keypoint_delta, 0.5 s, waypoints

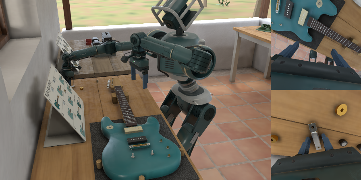R -473 730 1644, -7 100 -7, 63 -1 -78, 40. L 10 500 1178, 0 100 0, -45 0 89, 110. Base. Camera 745, -1 42 91, 100 2 0

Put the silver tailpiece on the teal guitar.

R500500500525499469475500531 B500500500
